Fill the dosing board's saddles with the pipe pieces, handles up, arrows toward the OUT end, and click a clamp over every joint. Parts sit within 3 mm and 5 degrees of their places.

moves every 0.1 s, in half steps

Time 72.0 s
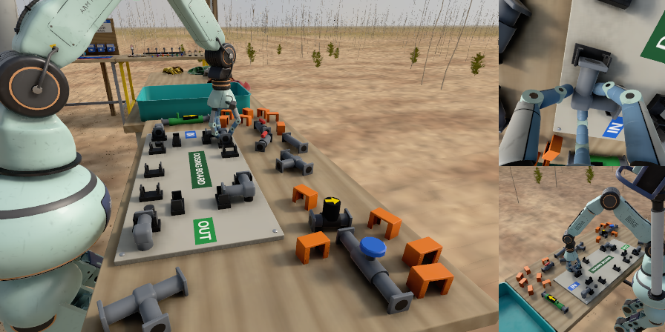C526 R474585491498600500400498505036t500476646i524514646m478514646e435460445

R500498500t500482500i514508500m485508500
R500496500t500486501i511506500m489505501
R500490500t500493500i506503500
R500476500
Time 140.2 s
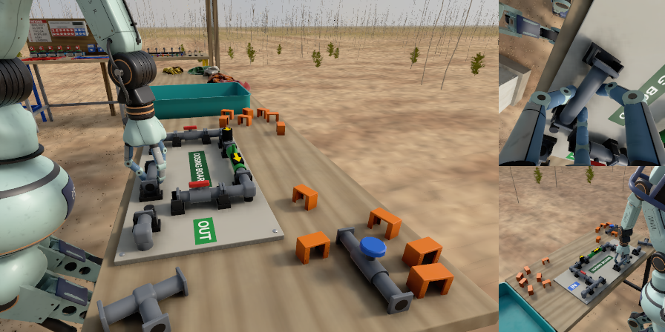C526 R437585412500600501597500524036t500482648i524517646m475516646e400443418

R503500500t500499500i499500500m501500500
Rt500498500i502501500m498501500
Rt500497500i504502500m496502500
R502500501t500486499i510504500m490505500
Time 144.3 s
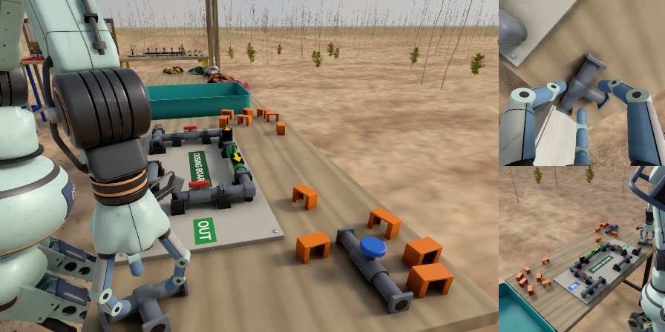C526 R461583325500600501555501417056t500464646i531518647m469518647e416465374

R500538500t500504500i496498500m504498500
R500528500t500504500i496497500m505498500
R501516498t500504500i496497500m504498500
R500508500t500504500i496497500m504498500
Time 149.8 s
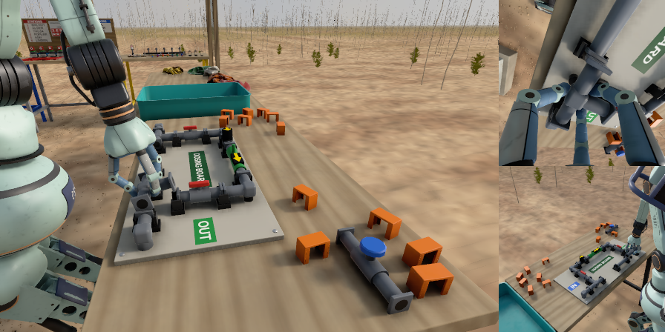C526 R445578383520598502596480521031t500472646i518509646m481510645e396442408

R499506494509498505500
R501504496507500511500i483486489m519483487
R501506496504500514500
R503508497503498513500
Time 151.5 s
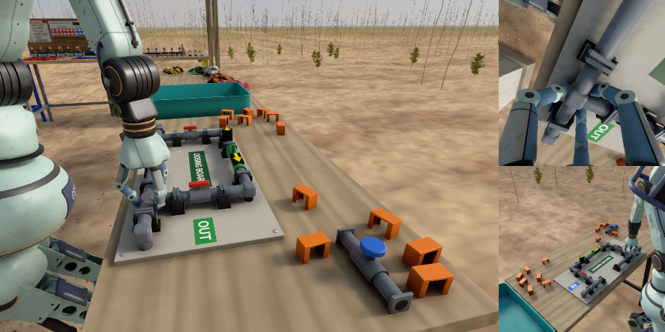C526 R446585383499600501598501521031t500471646i518509646m481510645e407448405

Rt500498500i502501500m498501500
Rt500496500i503502500m497502500
R500498500t500490499i513508499m489506500
Rt500487499i517511499m486508500
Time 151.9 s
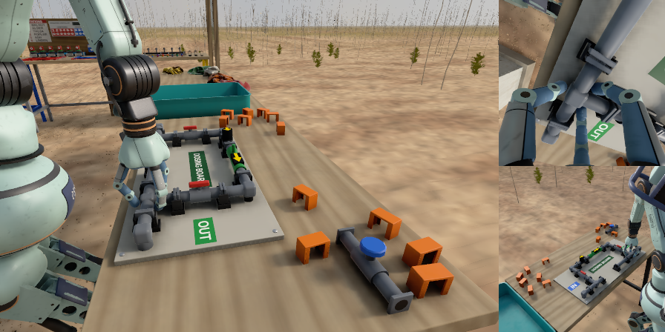C526 R446585383499600501598501521042t500466646i523512646m477513646e407447405

R499498502t500494500i512508500m489507501
R500494500t500500501i505504500
R500484500
R500472500t500502500
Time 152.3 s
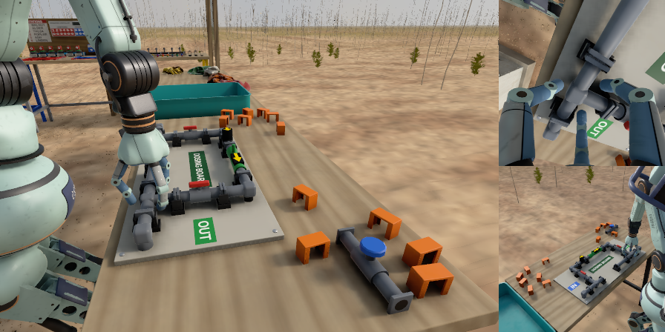C526 R446582383499600501598501521063t500460647i534520646m466519647e405447406

R500458500
R500452500
R499454502
R500458500
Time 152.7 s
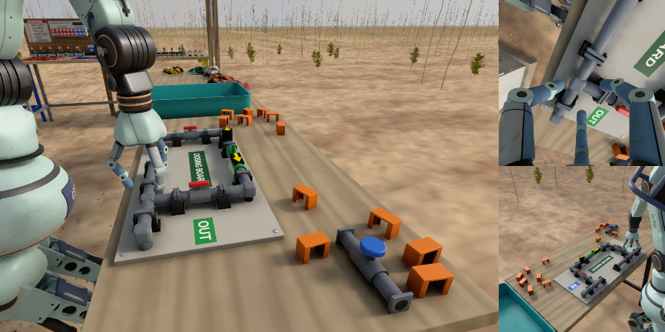C526 R446573383499600501598501521062t500461646i534520646m466519647e398442409

R500470500
R500484500
R500492500
hold
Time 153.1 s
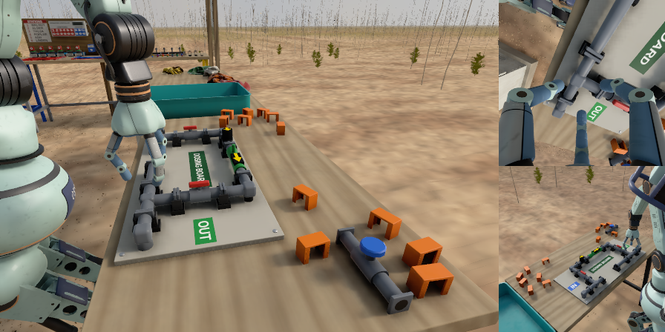C526 R446569383499600501598501521062t500461646i534520646m466519647e395441410

hold
hold
B500498500
B500494500
B500488500
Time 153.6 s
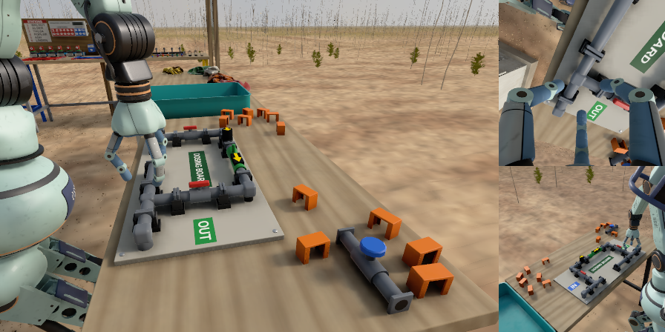C526 R447569382499600500598501521062t500461646i534520646m466519647e395441409

B500482500
B501477500
B501472500
B500469500
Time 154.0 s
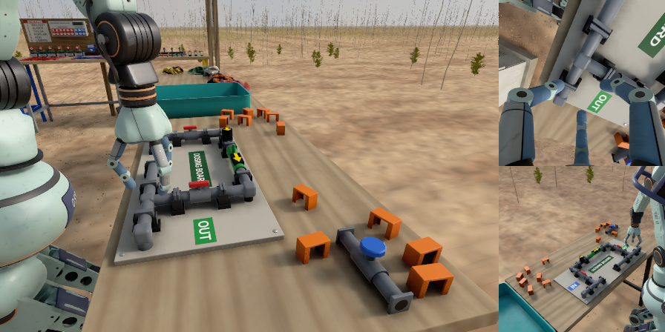C526 R452569373499600501598501521062t500461646i534520646m466519647e400441401

B500466500
B500465500
B500465500
B500467500
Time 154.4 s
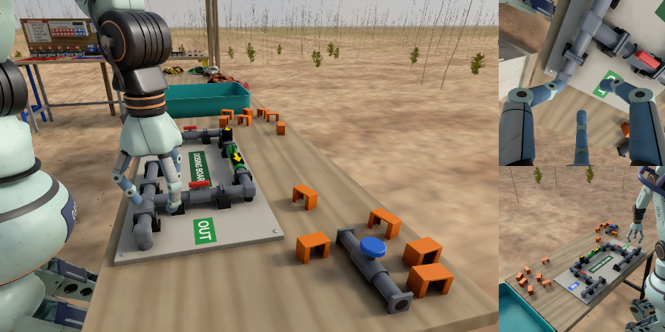C526 R459569361499600501598501521062t500461646i534520646m466519647e407441388

B500468500
B500471500
B500476500
R500500500 B500481500
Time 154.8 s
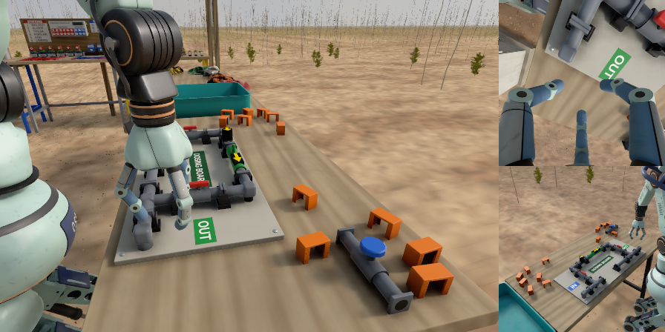C526 R465569349499600501598501521062t500461646i534520646m466519647e414441377

B500486500
B500493500
hold
hold
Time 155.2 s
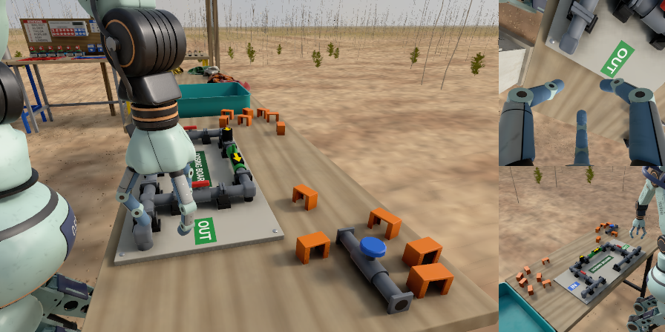C526 R466569346499600501598501521062t500461646i534520646m466519647e416441373

hold
hold
hold
hold
hold
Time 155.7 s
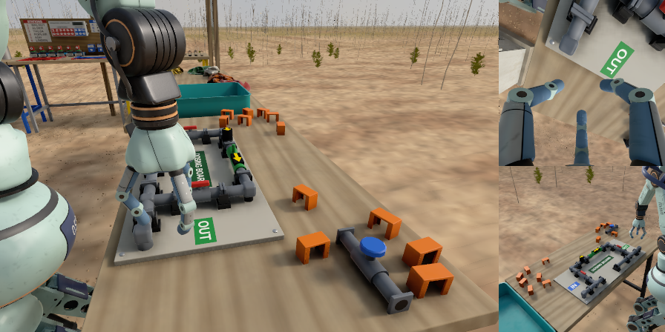C526 R466569346499600501598501521062t500461646i534520646m466519647e415441373

R500498500
R501492498
R508478499500496500500
R521466499500492500500
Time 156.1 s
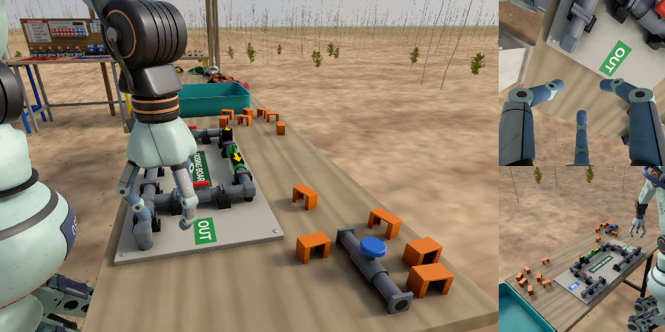C526 R468565346499600501597501523062t500461646i534520646m466519647e414440374

R545460499500482500500
R571462496500474500500
R592470496500466500500
R602476496500462500500
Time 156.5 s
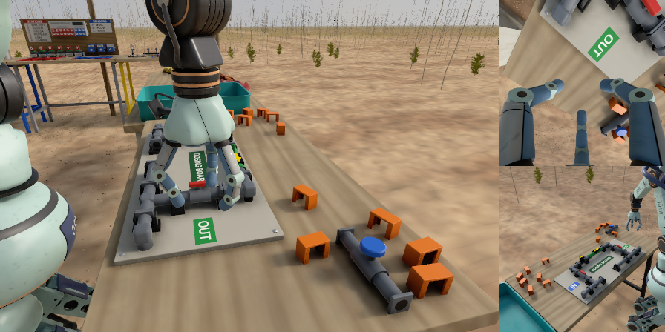C526 R484558345499600500590501543062t500461646i534520646m466519647e419442373

R606484494501460498500
R606490494501460498500
R605496496501460498500
R605500496500460497500
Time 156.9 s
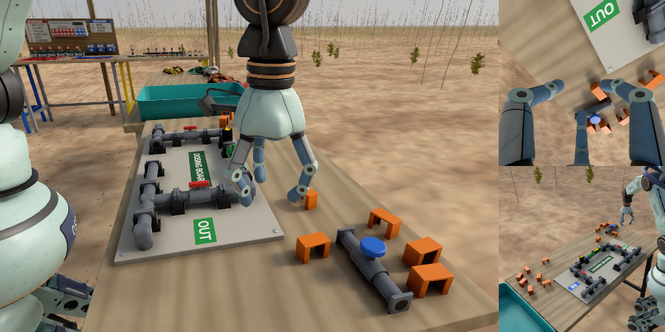C526 R507556344499600501573500569062t500461646i534520646m466519647e433451369

R606504494500460497500
R606508494500460497500
R606516494500460497500
R605522496500460497500
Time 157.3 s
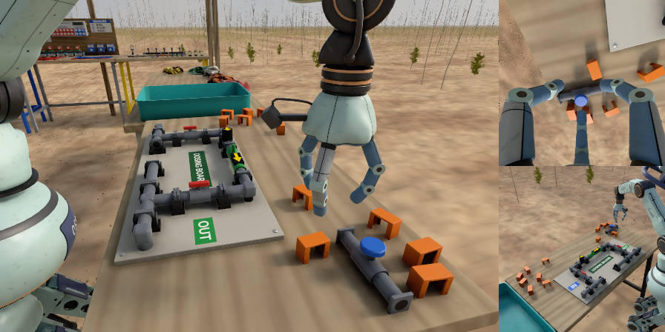C526 R528558343499600501552500585062t500461646i534520646m466519647e449467365

R598530495501464498500
R588538495501468498500
R562544497500478497500
R535544498500488497500
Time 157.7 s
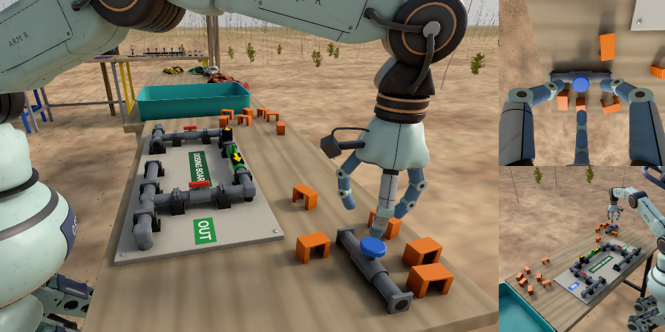C526 R546567342498600501530499595062t500461646i534520646m466519647e462490361

R516532500500494497500
R506522499
R501512498
R500506500
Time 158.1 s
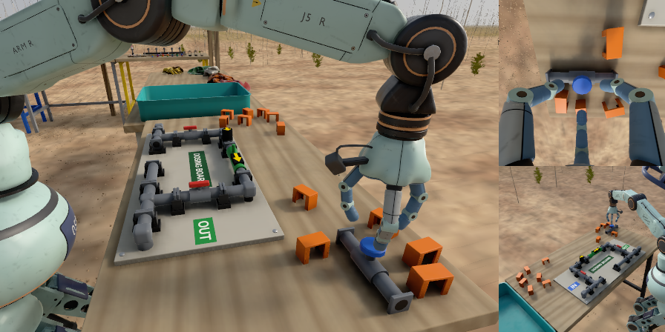C526 R547571342499600501528499596062t500461646i534520646m466519647e464494361

hold
hold
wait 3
R499502502
hold
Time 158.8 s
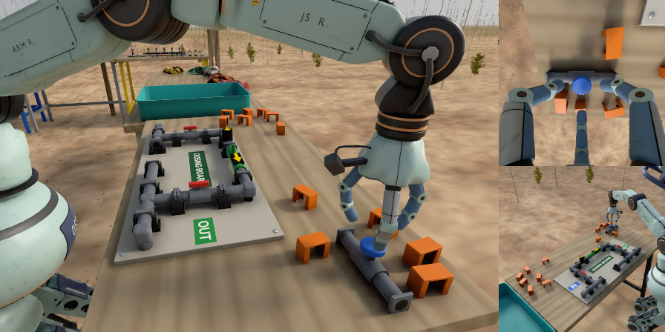C526 R547572342499600501528499596062t500461646i534520646m466519647e464494361

R500500500
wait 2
R500506500t500505500i496498500m504498500
R500514500
R502524501t500505500m504498500
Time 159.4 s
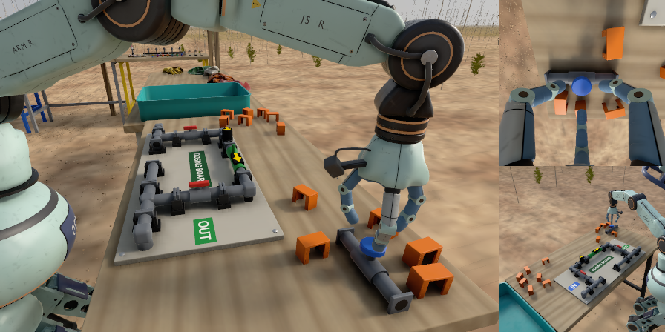C526 R547573342499600501528499596059t500463646i533519646m467519647e464494361

R502528501500502500500t500505500i497498500m504498500
R500528500t500505500i497498500m504498500
R500526500t500505500i497498500m504498500
R500520500t500505500i497498500m504498500
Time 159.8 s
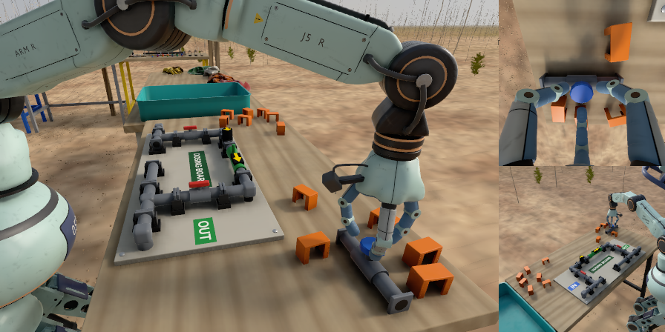C526 R547579342499600501529499596047t500470646i528516646m473516647e465497361

R500512500t500505500i497498500m504498500
Rt500505500i497498500m504498500
R500502500t500505500i497498500m504498500
Rt500499500i497498501m501499500
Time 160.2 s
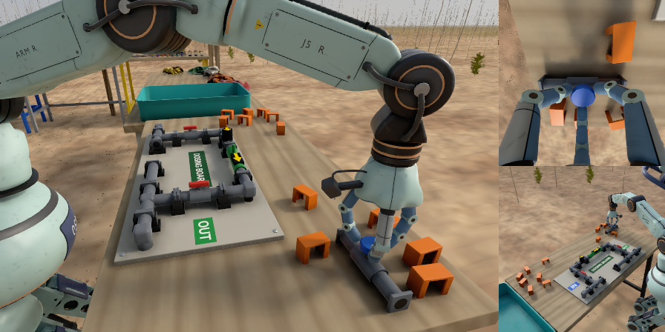C526 R547581342499600501529499596038t500475647i525514646m476514647e465497361

Rt500499500i497498501
Rt500505498i496497498m506496497
Rt500515495i485492493m517490493
Rt500518493i482490490m520488490
Rt500516493i482490491
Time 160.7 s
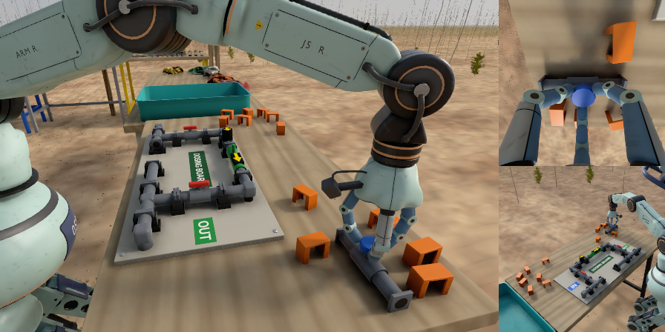C526 R547581342499600501529499596034t500477646i523513646m478513646e465497361

hold
hold
R500496500t500514494
R499488502
R495472503
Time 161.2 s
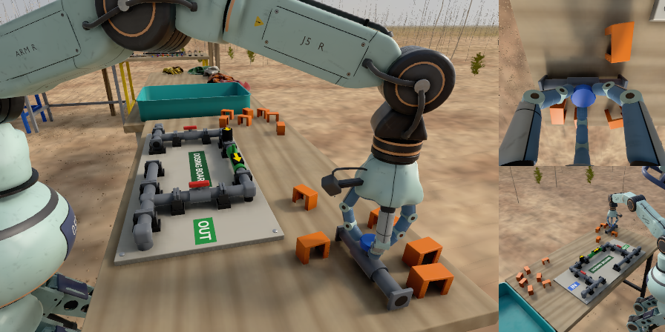C526 R547580342500600501529499596034t500477646i523513646m478513646e465497361

R487454510
R469436529
R446426549499500502500t500517493i480488490m522488489
R425430565497500503500t500519491i477487488m524486487
